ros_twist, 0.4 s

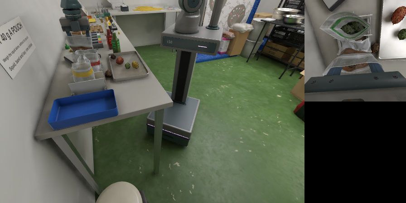R 540 -396 992, 2 -3 -100, -68 73 -4, 62. Base. Camera 1029 191 1236, -69 -30 -66, -40 92 0

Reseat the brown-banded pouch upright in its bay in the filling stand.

twist: {linear: {x: 0.000, y: 0.000, z: 0.000}, angular: {x: 0.00, y: 0.00, z: 0.00}}
gripper: {position: 0.066}
cmd_vel: {linear: {x: 0.000, y: 0.000}, angular: {z: 0.000}}
